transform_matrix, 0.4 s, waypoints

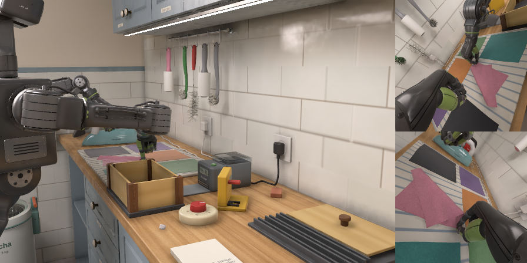R 542 109 27, 2 3 -100, 64 77 4, 0, tips 14 43 122, 17 52 124, 7 45 63, -10 43 56, -22 42 51. L 488 298 140, 3 -1 -100, -66 75 -3, 0, tips 15 -43 122, 21 -55 125, 4 -56 125, -12 -57 122, -28 -60 109. Base. Camera -303 -1184 406, 65 74 -17, 75 -66 -1
right matrix: -0.768 0.640 0.025 0.542 0.640 0.768 0.031 0.109 0.001 0.040 -0.999 0.027; gripper: 0.000; thumb: 0.014 0.043 0.122; index: 0.017 0.052 0.124; middle: 0.007 0.045 0.063; ring: -0.010 0.043 0.056; little: -0.022 0.042 0.051
left matrix: -0.749 -0.662 0.033 0.488 -0.663 0.749 -0.014 0.298 -0.015 -0.032 -0.999 0.140; gripper: 0.000; thumb: 0.015 -0.043 0.122; index: 0.021 -0.055 0.125; middle: 0.004 -0.056 0.125; ring: -0.012 -0.057 0.122; little: -0.028 -0.060 0.109
base: 0.000 0.000 0.000

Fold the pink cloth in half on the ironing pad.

right matrix: -0.773 0.635 0.014 0.543 0.635 0.772 0.031 0.108 0.009 0.033 -0.999 0.025; thumb: 0.018 0.057 0.116; index: 0.019 0.038 0.117; ring: -0.011 0.043 0.056; little: -0.021 0.041 0.052
left matrix: -0.765 -0.643 0.030 0.474 -0.644 0.765 -0.016 0.235 -0.013 -0.032 -0.999 0.107; gripper: 0.005; thumb: 0.015 -0.036 0.124; index: 0.021 -0.056 0.125; middle: 0.004 -0.057 0.125; ring: -0.012 -0.057 0.121
